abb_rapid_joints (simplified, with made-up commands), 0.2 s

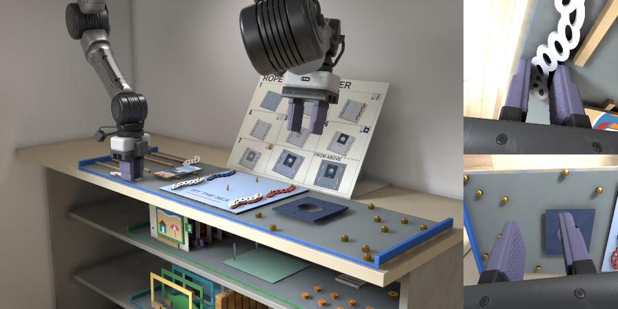R joints -39 33 -10 140 24 -107 22, 106 -283 217, -26 -5 -97, -17 99 0, 36. L joints 17 51 -108 107 4 -53 17, 75 265 24, 0 0 -100, 99 16 0, 22. Torso joints 686. Base. Camera -747 -977 415, 67 71 -22, 72 -69 0
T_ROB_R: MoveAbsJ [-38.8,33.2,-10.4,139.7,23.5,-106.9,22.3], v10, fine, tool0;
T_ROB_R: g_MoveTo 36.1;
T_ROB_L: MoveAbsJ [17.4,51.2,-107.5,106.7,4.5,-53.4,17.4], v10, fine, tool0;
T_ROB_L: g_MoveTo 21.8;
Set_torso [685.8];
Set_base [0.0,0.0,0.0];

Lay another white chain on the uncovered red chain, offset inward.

T_ROB_R: MoveAbsJ [-38.7,33.3,-10.3,139.9,23.7,-107.2,22.4], v10, fine, tool0;
T_ROB_L: MoveAbsJ [18.7,52.3,-107.8,111.1,5.3,-56.5,18.5], v100, fine, tool0;
T_ROB_L: g_MoveTo 0.2;
Set_torso [684.3];
Set_base [0.0,-0.1,0.0];
